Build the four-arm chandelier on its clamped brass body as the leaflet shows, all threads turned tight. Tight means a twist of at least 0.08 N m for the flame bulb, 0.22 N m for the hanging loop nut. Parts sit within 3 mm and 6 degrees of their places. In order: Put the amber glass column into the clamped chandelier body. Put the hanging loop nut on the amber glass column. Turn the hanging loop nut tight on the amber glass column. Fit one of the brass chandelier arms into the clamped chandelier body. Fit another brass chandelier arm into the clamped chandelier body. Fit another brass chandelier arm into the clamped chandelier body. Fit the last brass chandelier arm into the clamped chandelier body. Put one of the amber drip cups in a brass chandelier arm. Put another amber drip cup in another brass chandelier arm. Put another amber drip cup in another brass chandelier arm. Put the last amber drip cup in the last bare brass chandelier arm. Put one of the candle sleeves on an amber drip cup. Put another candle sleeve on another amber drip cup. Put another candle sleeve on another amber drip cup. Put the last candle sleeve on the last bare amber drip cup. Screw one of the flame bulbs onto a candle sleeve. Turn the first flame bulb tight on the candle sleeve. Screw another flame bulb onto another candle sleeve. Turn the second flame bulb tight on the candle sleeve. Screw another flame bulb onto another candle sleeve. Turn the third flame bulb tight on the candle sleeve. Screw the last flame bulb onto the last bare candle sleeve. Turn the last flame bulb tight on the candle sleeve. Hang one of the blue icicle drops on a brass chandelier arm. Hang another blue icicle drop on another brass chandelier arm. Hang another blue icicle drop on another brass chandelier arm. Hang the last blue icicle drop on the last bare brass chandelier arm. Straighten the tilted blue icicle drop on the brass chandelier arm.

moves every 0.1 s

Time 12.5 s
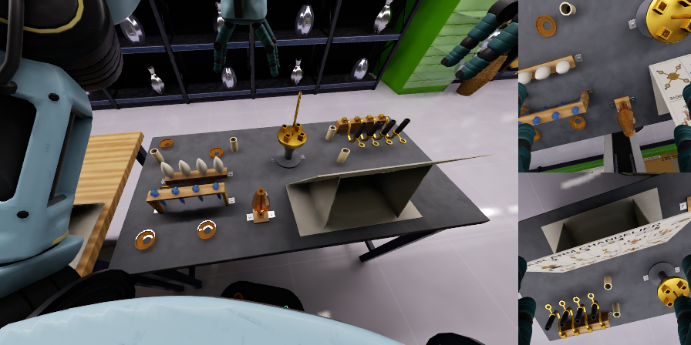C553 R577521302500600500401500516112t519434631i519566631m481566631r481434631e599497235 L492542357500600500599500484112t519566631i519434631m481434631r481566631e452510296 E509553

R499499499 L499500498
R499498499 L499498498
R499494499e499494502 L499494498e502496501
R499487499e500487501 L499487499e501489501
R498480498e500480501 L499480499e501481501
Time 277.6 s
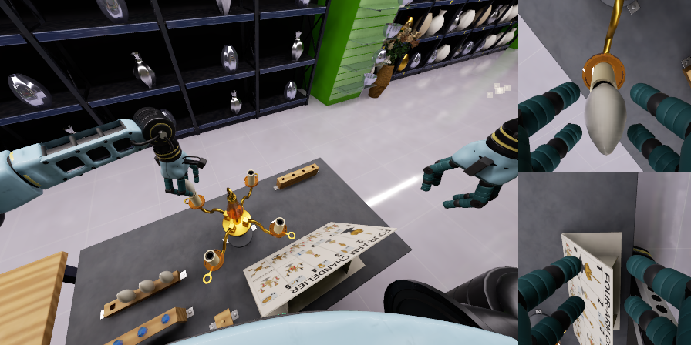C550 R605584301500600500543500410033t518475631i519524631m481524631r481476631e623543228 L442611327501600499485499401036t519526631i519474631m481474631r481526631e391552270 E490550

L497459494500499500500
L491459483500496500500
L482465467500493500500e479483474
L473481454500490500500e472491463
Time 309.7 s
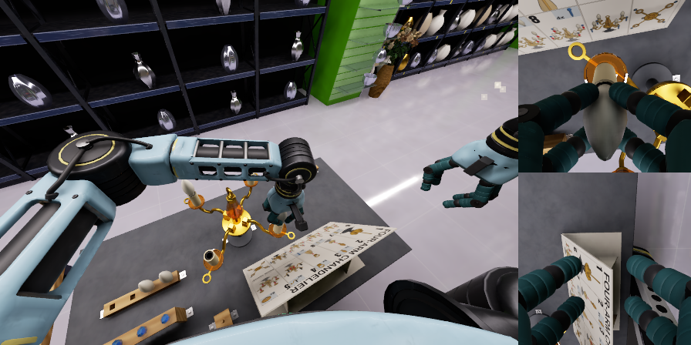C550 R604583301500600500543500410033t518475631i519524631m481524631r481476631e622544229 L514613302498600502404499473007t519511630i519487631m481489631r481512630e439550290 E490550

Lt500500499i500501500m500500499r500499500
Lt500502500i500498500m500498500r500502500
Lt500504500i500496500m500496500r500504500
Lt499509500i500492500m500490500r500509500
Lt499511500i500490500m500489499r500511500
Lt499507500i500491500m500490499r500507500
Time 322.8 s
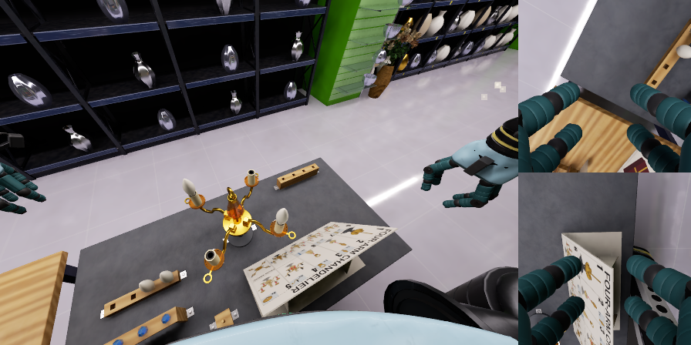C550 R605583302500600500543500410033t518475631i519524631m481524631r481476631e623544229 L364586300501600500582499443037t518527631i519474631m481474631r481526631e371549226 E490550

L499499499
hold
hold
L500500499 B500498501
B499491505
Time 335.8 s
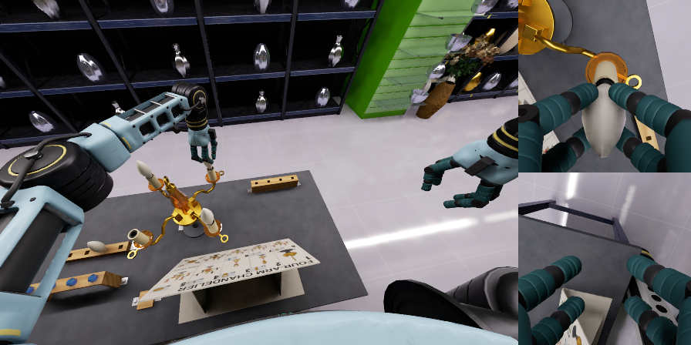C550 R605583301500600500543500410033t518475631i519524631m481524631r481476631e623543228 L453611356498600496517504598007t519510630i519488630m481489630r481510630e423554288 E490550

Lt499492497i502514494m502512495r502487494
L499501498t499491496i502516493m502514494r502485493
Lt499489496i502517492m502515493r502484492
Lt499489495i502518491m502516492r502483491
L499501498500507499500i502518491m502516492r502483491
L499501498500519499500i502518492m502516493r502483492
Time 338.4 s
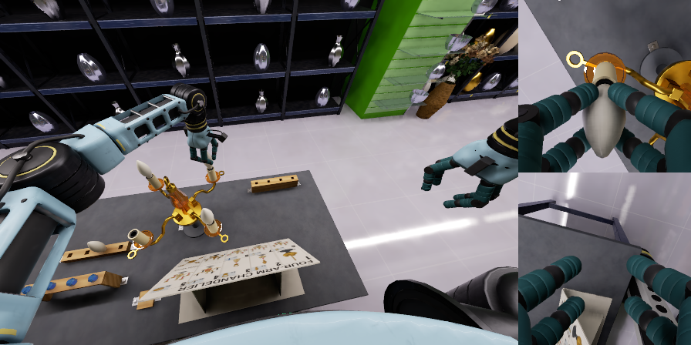C550 R605583301500600500543500410033t518475631i519524631m481524631r481476631e623543228 L453611356499600500471500404006t519510630i519488630m481489630r481510630e419553287 E490550

Lt498490496i502519491m502516492r502483492
Li502519491m502516492r502483492
Lt499495498i501510496m501508496r501491496
Lt501500500i500499500m500501500r500499500
Lt500502500i500498500m500498500r500502500
Lt500504500i500496500m500496500r500504500
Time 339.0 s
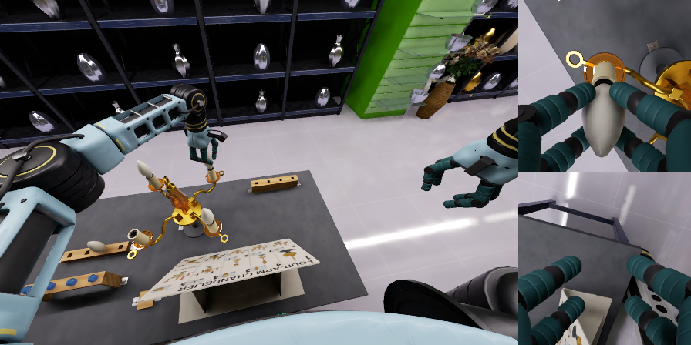C550 R605583301500600500543500410033t518475631i519524631m481524631r481476631e623543228 L453611356499600500471499404010t520511630i519485631m481487630r481512631e419553287 E490550

Lt499510500i500492500m500491500r500510500
Lt499512500i500490500m500489500r500512500
Li500490500m500489500r500511500
Lt500503500i500497500m500496500r500504500
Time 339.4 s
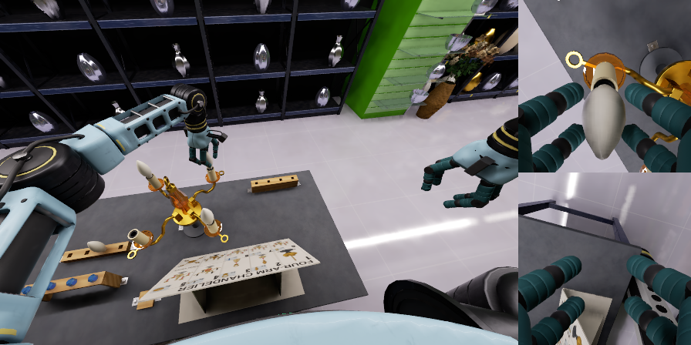C550 R605583301500600500543500410033t518475631i519524631m481524631r481476631e623543228 L453611356499600500471499404031t519523630i519476631m481476630r481523630e419553287 E490550

L499499499500493500500t500500501i500501501m500500501
L499499499500481500500m500502501
L500499498500465500500i500502500
L500499498501450501500
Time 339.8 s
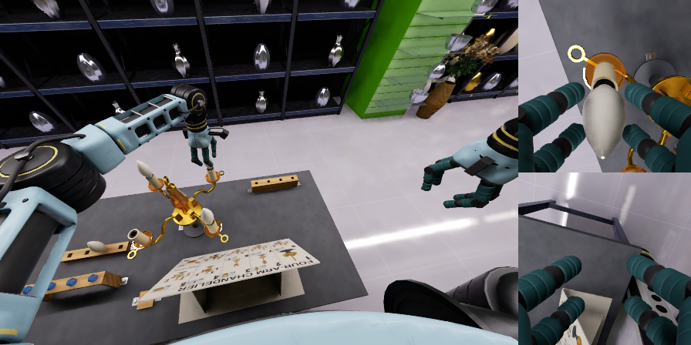C550 R605583301500600500543500410033t518475631i519524631m481524631r481476631e623543228 L453611356499600499499499400029t519523631i519478631m481477631r481523630e420553287 E490550

L500500498501439501500
L499500499501434502500
L499500499501433501500
L499499499501433501500
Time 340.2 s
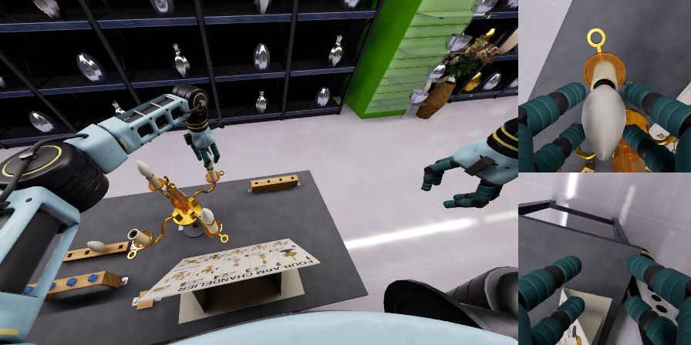C550 R605583301500600500543500410033t518475631i519524631m481524631r481476631e623543228 L453611356498600499572501430028t519522631i519478631m481478631r481523630e421554287 E490550

L499499498501433501500
L499499498501433502500
L499499499501433502500
L499499499501433502500
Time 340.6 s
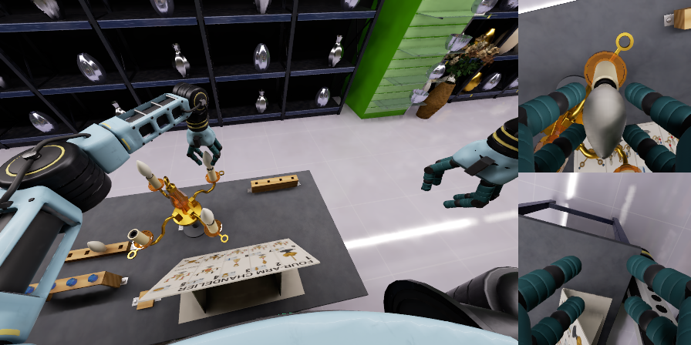C550 R605583301500600500543500410033t518475631i519524631m481524631r481476631e623543228 L453611356497600497600503507028t519522631i519478631m481478631r481523630e422554287 E490550

L500500499501433501500
L500500499501433501500
L499499499501433501500
L498499498501433502500
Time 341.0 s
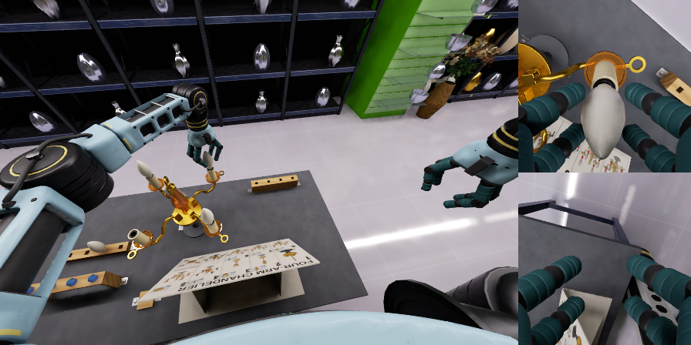C550 R605583301500600500543500410033t518475631i519524631m481524631r481476631e623543228 L453611356498600496562504578028t519522631i519478631m481478631r481523630e423554288 E490550

L498499498501433502500
L499500498501433502500
L499500499501433501500
L499500499501433501500
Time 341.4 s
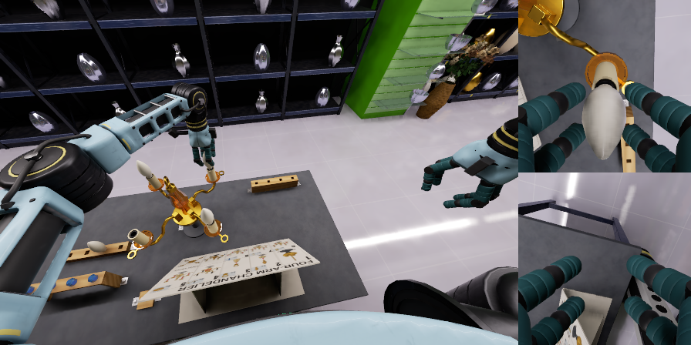C550 R605583301500600500543500410033t518475631i519524631m481524631r481476631e623543228 L453611356499600497483503599028t519522631i519478631m481478631r481523630e422554287 E490550

L499499498501433501500
L499499498501433501500
L499499498501433501500
L499500498500433501500
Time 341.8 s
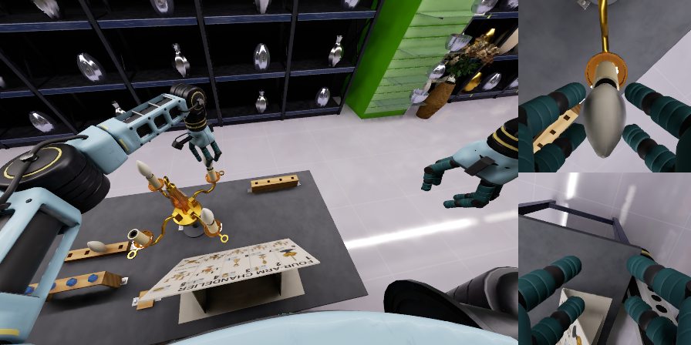C550 R605583301500600500543500410033t518475631i519524631m481524631r481476631e623543228 L453611356500600498416501554028t519522631i519478631m481478631r481523630e421554287 E490550

L498500498500432501500e499497499
L498500498501432501500
L499499498501439501500
L499499498501451501500
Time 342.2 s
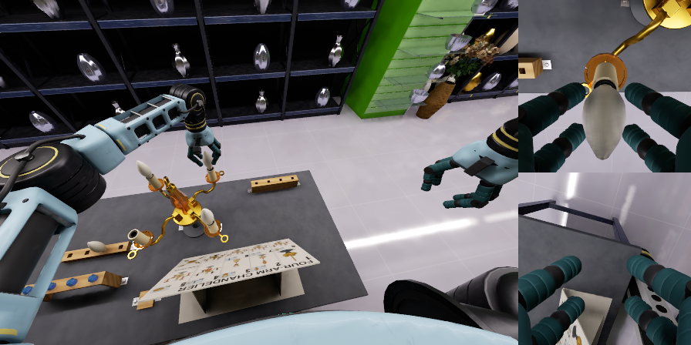C550 R605583301500600500543500410033t518475631i519524631m481524631r481476631e623543228 L453611356500600499403500477028t519522631i519478631m481478631r481523630e420554287 E490550

L499499498500466500500
L499499498500482500500
hold
hold
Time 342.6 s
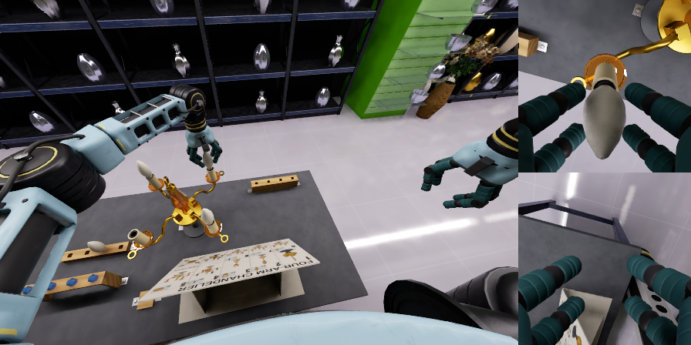C550 R605583301500600500543500410033t518475631i519524631m481524631r481476631e623543228 L453611356500600499410499456028t519522631i519478631m481478631r481523630e420554287 E490550

hold
Lt500494500i500504500m500505500r500496501
hold
Lt500494500i500504501m500505500
Lt500494500i500504500m500506500r500495500
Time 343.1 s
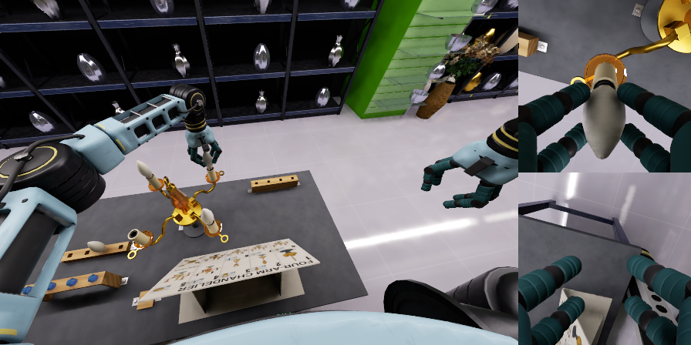C550 R605583301500600500543500410033t518475631i519524631m481524631r481476631e623543228 L453611356500600499410500456018t519516631i519482631m481482631r481519631e420554287 E490550

Lt500494500i500505500m500505500r500494500
Lt500494500i500506500m500505500r500494500
Lt500499500i500505500m500501500r500494500
Lt500497499i500502499m500503499r500498499
Lt500493497i500509496m500510496r500492496
Lt500488495i500516493m500518493r500485493
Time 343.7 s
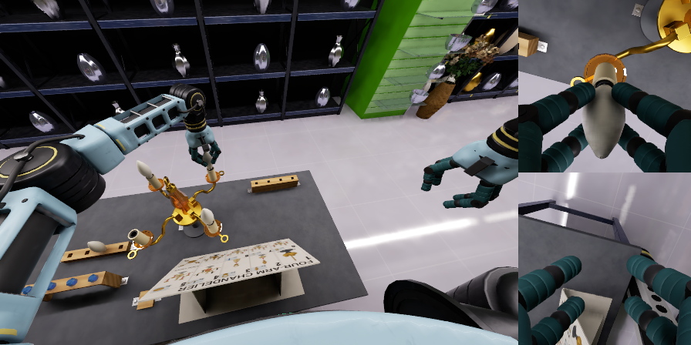C550 R605583301500600500543500410033t518475631i519524631m481524631r481476631e623543228 L453611356500600499410500456010t519512632i519486631m481485632r481514631e420554287 E490550

L499500499500502500500t500486493i500520491m500521490r500480491
L499499499500513500500
L499499499500526499500m500519491
L500499499500544499500t499488495
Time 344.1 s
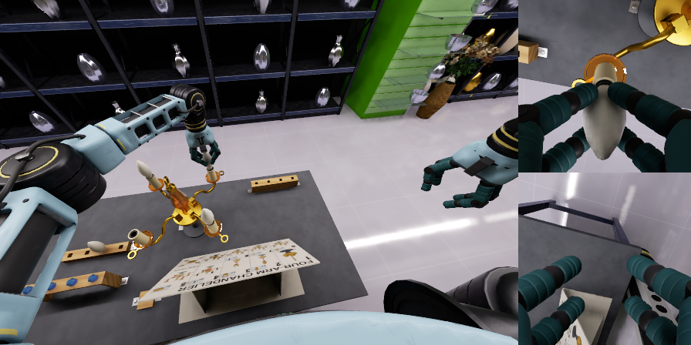C550 R605583301500600500543500410033t518475631i519524631m481524631r481476631e623543228 L453611356500600499405500469006t520510630i519488631m481489630r481512630e420554287 E490550

L500499499499557499500m500517492r500483492
L500499499499564499500
L500499499499567499500
L499499499500567498500
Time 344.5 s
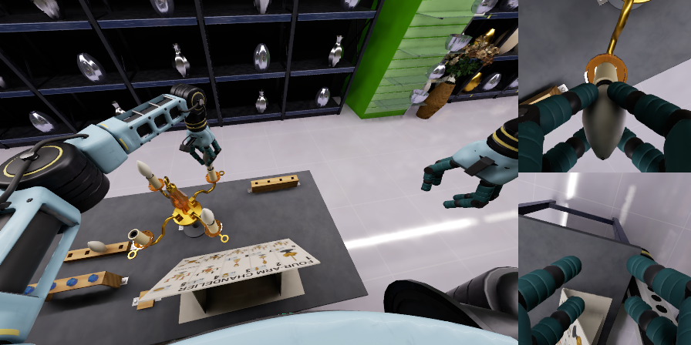C550 R605583301500600500543500410033t518475631i519524631m481524631r481476631e623543228 L453612356500600497409501542006t520509630i519488631m481489630r481511630e421554287 E490550

L499499498500568498500
L500499498500568498500
L500499499499568499500
L500499499499568499500
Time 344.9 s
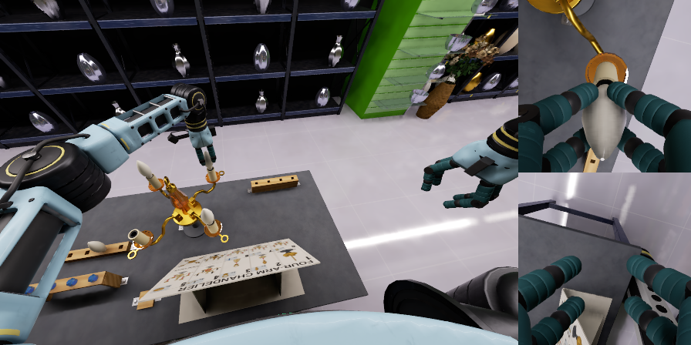C550 R605583301500600500543500410033t518475631i519524631m481524631r481476631e623543228 L453612356500600496471503596005t520509630i519488631m481489630r481511630e422554287 E490550

L500499499500568499500
L500499498500568498500
L499499498500567498500
L499499498499567498500
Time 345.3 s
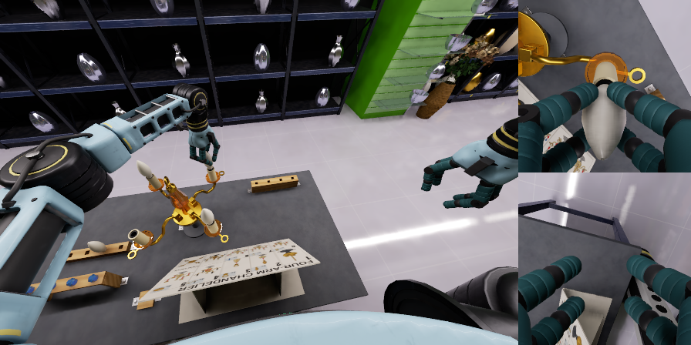C550 R605583301500600500543500410033t518475631i519524631m481524631r481476631e623543228 L453612356498600496552504585005t520509630i519488631m481489630r481511630e423554288 E490550

L500499498499567499500
L500499498499568499500i501519491m501517492r501483492
L500499498500568498500
L499499498499568498500
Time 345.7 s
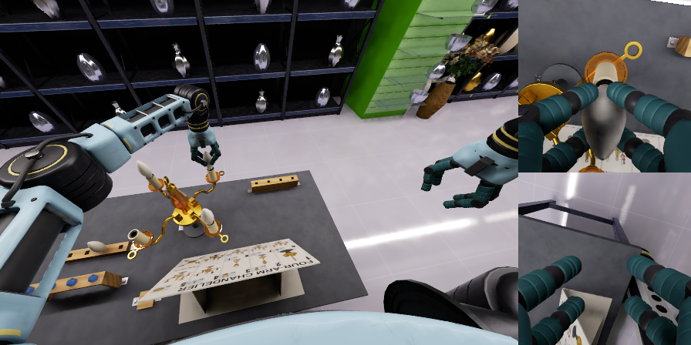C550 R605583301500600500543500410033t518475631i519524631m481524631r481476631e623543228 L453612356497600497598504518005t520509630i519488631m481489630r481511630e422553287 E490550

L499499498499568498500
L499499498499568498500
L499499498499567498500
L499499498499567498500
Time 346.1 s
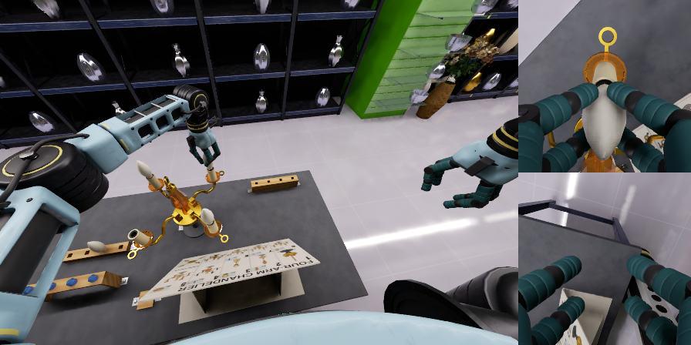C550 R605583301500600500543500410033t518475631i519524631m481524631r481476631e623543228 L453612356497600499579501438005t520509630i519488631m481489630r481511630e421553287 E490550

L499499498499567498500
L499500499499568499500t498490495i501519490m501517492r501483491
L499500499499566499500i501519490m501517492r501483491
L499499499499556499500i501518491m501516493r501483492
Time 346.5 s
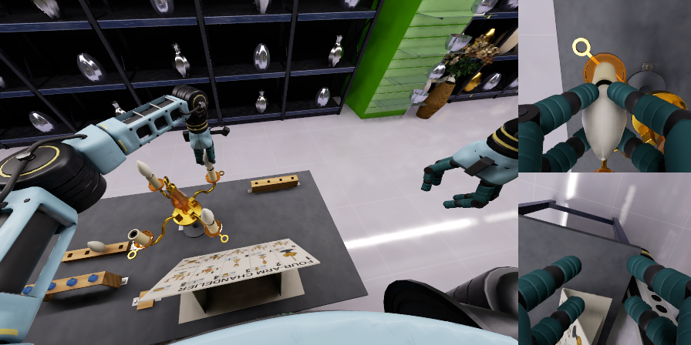C550 R605583301500600500543500410033t518475631i519524631m481524631r481476631e623543228 L453612356498600500507500400005t520510630i519488630m481489630r481511630e420554287 E490550

L499499498499543499500i501518491m501516492r501483492
L499499498500525499500i501518491m501516492r501483492
L499499498500512499500i501518491m502516492r502483492
Lt498491497i502515493m502513494r502486494
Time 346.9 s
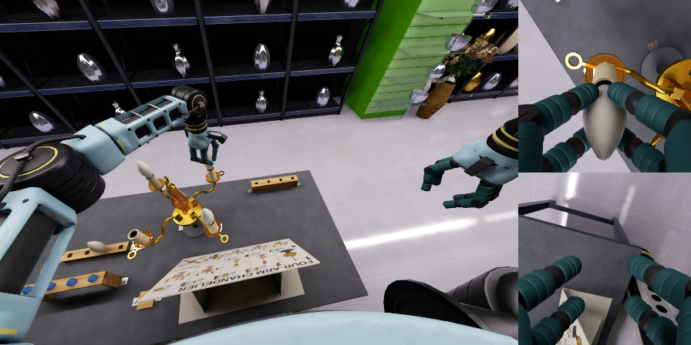C550 R605583301500600500543500410033t518475631i519524631m481524631r481476631e623543228 L453612356499600500468499405005t520510630i519488630m481489630r481511630e420554287 E490550

Lt498493497i502512494m502511495r502489495
Li502513494m502511495r502489495
Lt499495498i501510496m501508497r501491497
Lt500498499i500504499m500503499r500497499
Lt500501500i500499500m500499500r500501500
Lt500503500i500497500m500497500r500503500
Lt500505500i500495500m500495500r500505500
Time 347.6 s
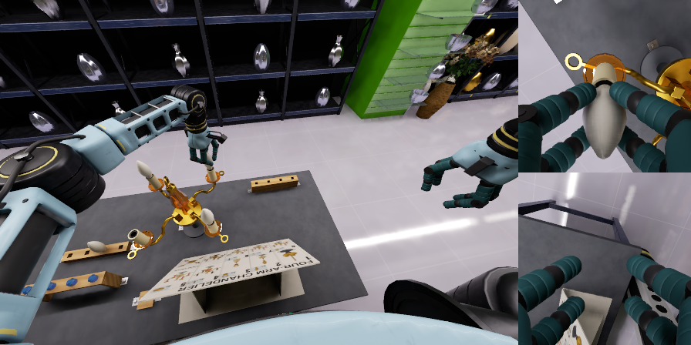C550 R605583301500600500543500410033t518475631i519524631m481524631r481476631e623543228 L453612356499600499467499405010t520512631i519486631m481487631r481513631e420554287 E490550

Lt499512500i500490500m500490500r500511500
Lt499512500i500489500m500489500r500512500
Lt499507500i500493500m500493500r500507500
L499500499500498500500t499501500i500499500m500498500r500501500
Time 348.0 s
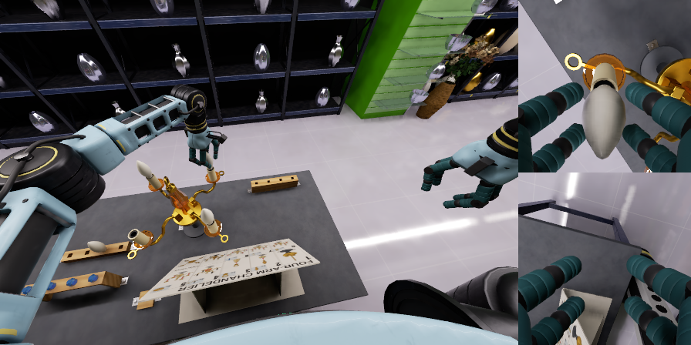C550 R605583301500600500543500410033t518475631i519524631m481524631r481476631e623543228 L453612356499600499468499405032t519524631i519476631m481477631r481524631e420554287 E490550

L499500499500487501500i500502500
L499499499501473501500
L500499498501456501500
L500499498501443501500
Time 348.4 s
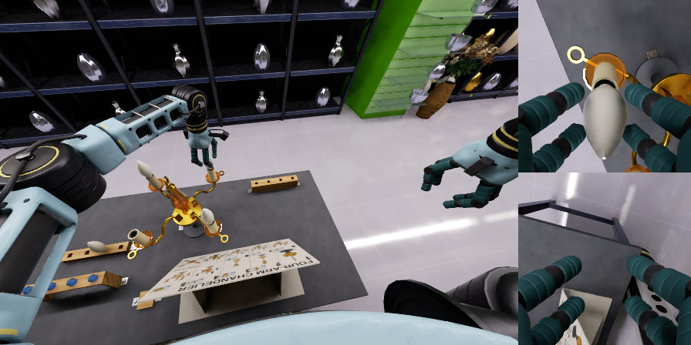C550 R605583301500600500543500410033t518475631i519524631m481524631r481476631e623543228 L453612356498600500496499400029t518522631i519477631m481477631r481522631e420554287 E490550

L500499498501436501500
L499499499501433501500
L499500499501432501500
L499500499501432501500
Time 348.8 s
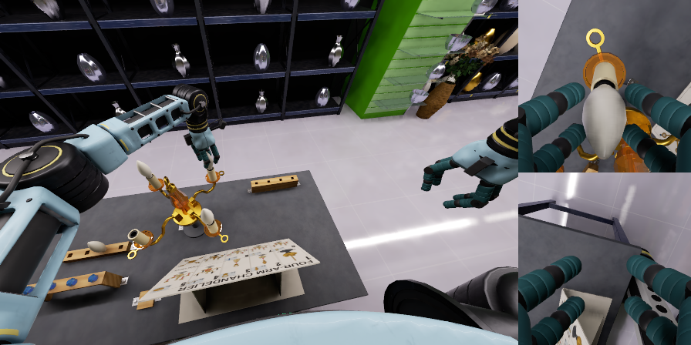C550 R605583301500600500543500410033t518475631i519524631m481524631r481476631e623543228 L453612356498600498570501428029t518522631i519478631m481477631r481522631e421554287 E490550

L499500499501433502500
L499499499501433502500
L499499498501432502500
L500499498501432501500
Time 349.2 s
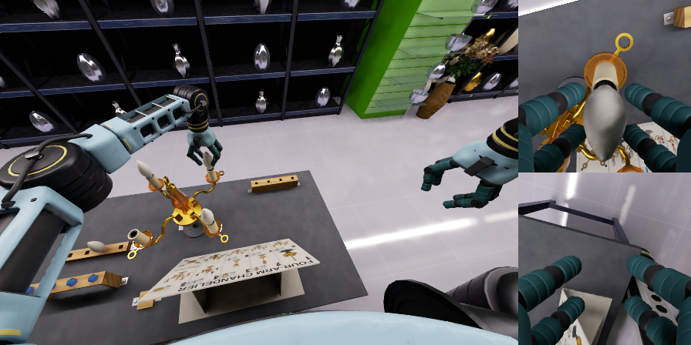C550 R605583301500600500543500410033t518475631i519524631m481524631r481476631e623543228 L453612356497600497600503504029t518522631i519478631m481477631r481522631e422554287 E490550

L499499498501432501500
L499500499501432502500
L499500499501432502500
L499500499501433502500
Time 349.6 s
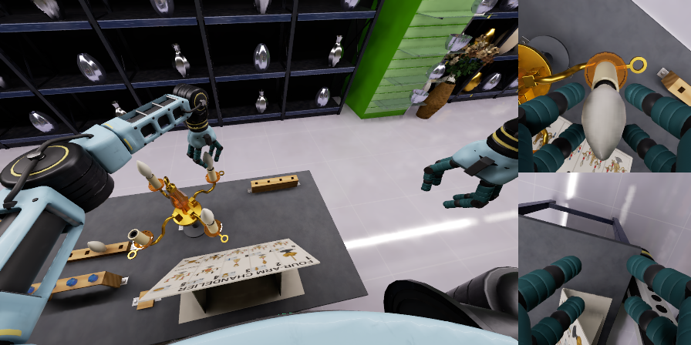C550 R605583301500600500543500410033t518475631i519524631m481524631r481476631e623543228 L453612356498600496563504578029t518522631i519478631m481477631r481522631e423554288 E490550

L499499498501433501500
L498499498501432501500
L499499498501432501500
L499499498501432502500
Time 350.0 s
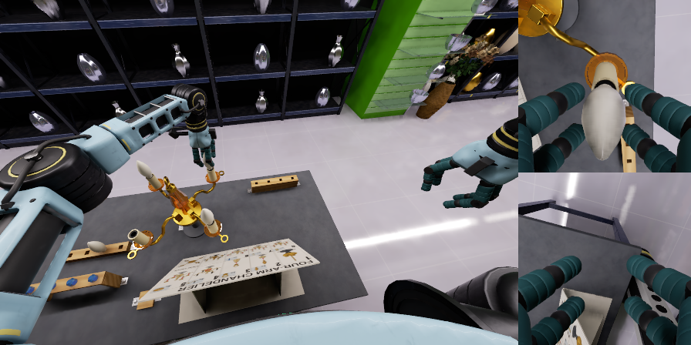C550 R605583301500600500543500410033t518475631i519524631m481524631r481476631e623543228 L453612356500600497484503599029t518522631i519478631m481477631r481522631e422554287 E490550

L499500498501433502500
L499500498501432501500
L499500498501432501500
L499499498501432501500
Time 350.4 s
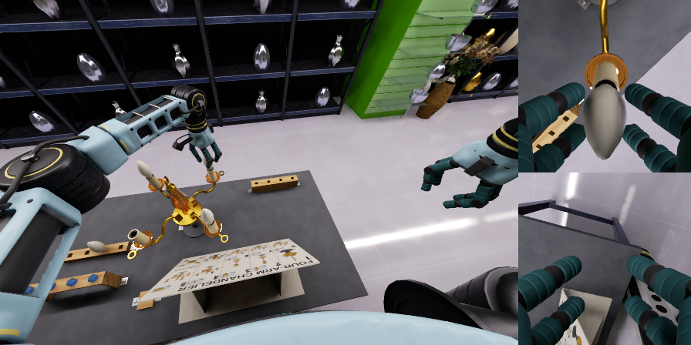C550 R605583301500600500543500410033t518475631i519524631m481524631r481476631e623543228 L453612356500600498415501553029t518522631i519478631m481477631r481522631e421555287 E490550

L498499498500433501500
L499499498501435501500
L499500498501444501500
L499500498501457500500
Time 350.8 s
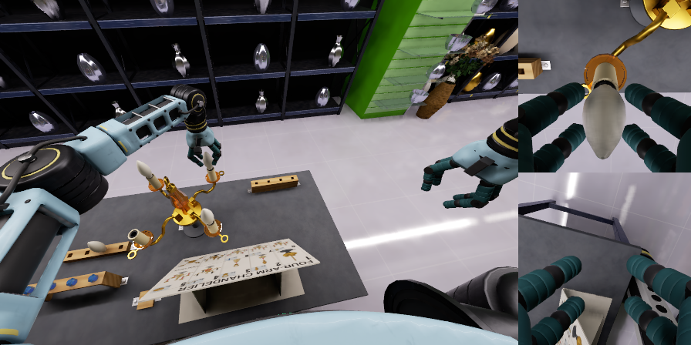C550 R605583301500600500543500410033t518475631i519524631m481524631r481476631e623543228 L453612356500600499403499477029t518522631i519478631m481477631r481522631e420555287 E490550

L499500499500474500500
L499499499
hold
hold
